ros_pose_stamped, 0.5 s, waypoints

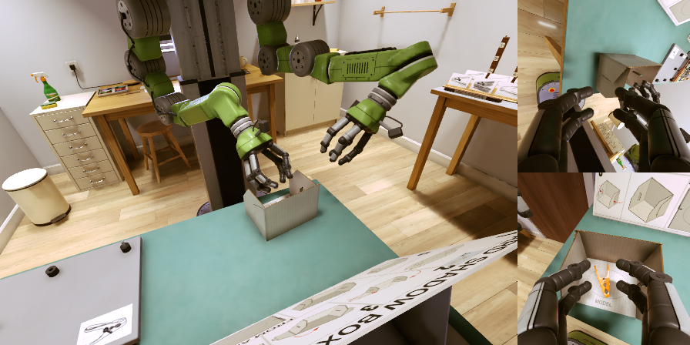R 528 7 104, 68 27 -68, 36 -93 0, 36, tips 18 -26 146, 18 26 146, -18 27 146, -18 -27 146. L 544 161 147, -12 -61 -79, 26 -78 56, 30, tips 18 23 147, 18 -23 146, -18 -23 147, -18 23 146. Base. Camera 975 -194 467, -78 27 -56, 37 93 -7
right_pose: {position: {x: 0.5278, y: 0.0071, z: 0.1041}, orientation: {x: -0.902, y: -0.170, z: -0.390, w: 0.074}}
right_gripper: {position: 0.0356}
right_thumb: {thumb_x: 0.0183, thumb_y: -0.0260, thumb_z: 0.1465}
right_index: {index_x: 0.0184, index_y: 0.0257, index_z: 0.1462}
right_middle: {middle_x: -0.0184, middle_y: 0.0269, middle_z: 0.1463}
right_ring: {ring_x: -0.0184, ring_y: -0.0270, ring_z: 0.1464}
left_pose: {position: {x: 0.5435, y: 0.1610, z: 0.1473}, orientation: {x: 0.939, y: 0.103, z: -0.100, w: 0.312}}
left_gripper: {position: 0.0301}
left_thumb: {thumb_x: 0.0185, thumb_y: 0.0232, thumb_z: 0.1467}
left_index: {index_x: 0.0184, index_y: -0.0228, index_z: 0.1465}
left_middle: {middle_x: -0.0184, middle_y: -0.0227, middle_z: 0.1466}
left_ring: {ring_x: -0.0184, ring_y: 0.0229, ring_z: 0.1463}
base: {forward: 0.0000, left: 0.0000, turn_left: 0.000}

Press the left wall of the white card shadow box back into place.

right_pose: {position: {x: 0.5368, y: -0.0540, z: 0.1737}, orientation: {x: -0.913, y: -0.172, z: -0.363, w: 0.069}}
right_gripper: {position: 0.0360}
right_thumb: {thumb_x: 0.0183, thumb_y: -0.0252, thumb_z: 0.1461}
right_index: {index_x: 0.0184, index_y: 0.0261, index_z: 0.1459}
right_middle: {middle_x: -0.0184, middle_y: 0.0263, middle_z: 0.1460}
right_ring: {ring_x: -0.0184, ring_y: -0.0256, ring_z: 0.1469}
left_pose: {position: {x: 0.5437, y: 0.1610, z: 0.1473}, orientation: {x: 0.939, y: 0.103, z: -0.100, w: 0.312}}
left_gripper: {position: 0.0299}
left_index: {index_x: 0.0184, index_y: -0.0229, index_z: 0.1464}
left_middle: {middle_x: -0.0184, middle_y: -0.0228, middle_z: 0.1466}
left_ring: {ring_x: -0.0184, ring_y: 0.0231, ring_z: 0.1463}
